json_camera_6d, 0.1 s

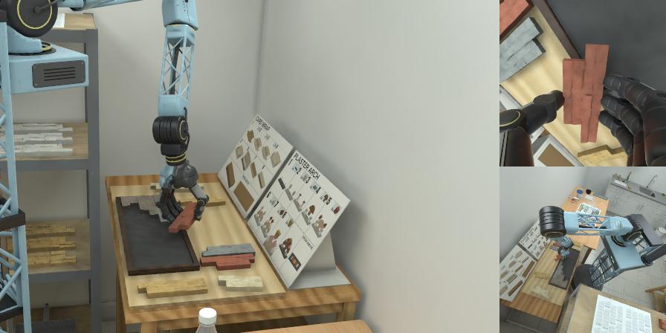R -196 144 1814, 12 90 42, -94 -3 33, 49, tips 0 -37 176, 30 35 178, 0 35 178, -30 35 178. Camera 870, 8 -94 -34
{"arm": {"position": [-0.196, 0.144, 1.814], "rotation": [-0.314, 0.433, -0.845, -0.942, -0.033, 0.333], "gripper": 0.049, "thumb": [0.000, -0.037, 0.176], "index": [0.030, 0.035, 0.178], "middle": [0.000, 0.035, 0.178], "ring": [-0.030, 0.035, 0.178]}}

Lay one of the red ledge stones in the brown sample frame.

{"arm": {"position": [-0.216, 0.153, 1.807], "rotation": [0.006, 0.388, -0.922, -0.998, 0.066, 0.021], "gripper": 0.034, "thumb": [0.000, -0.020, 0.172], "index": [0.030, 0.025, 0.176], "middle": [0.000, 0.026, 0.176], "ring": [-0.030, 0.025, 0.176]}}
